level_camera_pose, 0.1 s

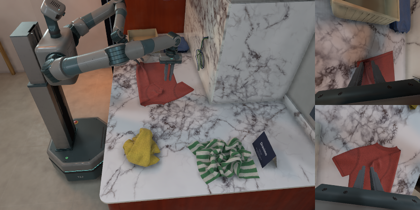R 59 846 1207, -9 100 -2, -98 -9 -15, 18. L -135 924 1547, 56 82 9, 81 -57 13, 30. Base. Camera 959, 0 66 75, 100 1 0
R515712552491600498402491485018 L466731637556582509581443513030 B500500500

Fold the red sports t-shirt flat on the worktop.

R515711552 L466731637556582509581443513005
